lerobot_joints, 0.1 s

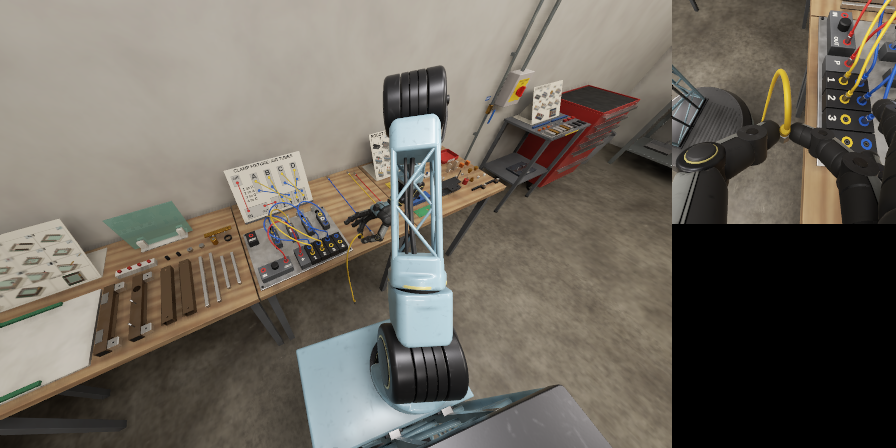R joints 14 45 -19 110 45 73 -78, 551 -110 1074, -17 69 -70, 97 24 0, 6, tips 0 -15 174, 30 95 176, 0 14 177, -30 96 176. Torso joints 687. Base. Head -17 49. Camera 15 180 1836, 63 -20 -75, -30 -96 0
{"j1.pos": 14.4, "j2.pos": 45.0, "j3.pos": -19.0, "j4.pos": 110.4, "j5.pos": 45.1, "j6.pos": 73.1, "j7.pos": -78.4, "grip.pos": 4, "thumb_x.pos": 0.0, "thumb_y.pos": -15.3, "thumb_z.pos": 174.5, "index_x.pos": 30.3, "index_y.pos": 94.6, "index_z.pos": 176.3, "middle_x.pos": 0.0, "middle_y.pos": 14.1, "middle_z.pos": 177.2, "ring_x.pos": -30.3, "ring_y.pos": 95.8, "ring_z.pos": 176.2, "t1.pos": 687.3, "forward.pos": 0.0, "left.pos": 0.0, "turn_left.pos": 0.0, "pan.pos": -17.2, "tilt.pos": 48.7}

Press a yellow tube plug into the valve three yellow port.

{"j1.pos": 14.1, "j2.pos": 47.1, "j3.pos": -16.2, "j4.pos": 111.0, "j5.pos": 53.5, "j6.pos": 67.9, "j7.pos": -76.3, "grip.pos": 0, "thumb_x.pos": 0.0, "thumb_y.pos": 5.8, "thumb_z.pos": 163.9, "index_x.pos": 30.3, "index_y.pos": 94.1, "index_z.pos": 175.9, "middle_x.pos": 0.0, "middle_y.pos": -20.5, "middle_z.pos": 157.8, "ring_x.pos": -30.3, "ring_y.pos": 96.3, "ring_z.pos": 175.6, "t1.pos": 687.3, "forward.pos": 0.0, "left.pos": 0.0, "turn_left.pos": 0.0, "pan.pos": -17.1, "tilt.pos": 48.7}
